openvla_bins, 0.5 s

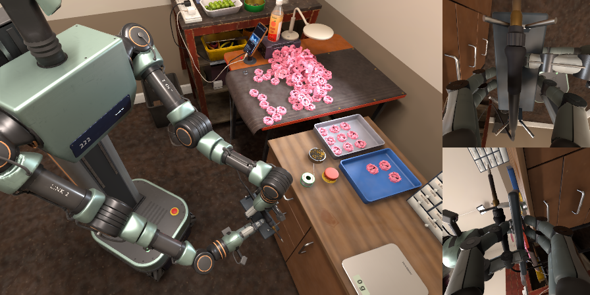R 134 268 911, 83 -40 37, -18 44 88, 24, tips 0 -20 146, 12 20 147, -12 21 147. L 133 230 929, -11 55 83, -85 39 -37, 64, tips 0 42 145, 12 -39 147, -12 -38 146. Camera 1605, -1 -62 -79

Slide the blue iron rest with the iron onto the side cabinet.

114 135 121 128 128 128 49 128 128 128 128 127 128 128 126 128 142 121 135 128 128 128 99 128 128 128 128 128 128 128 128 128
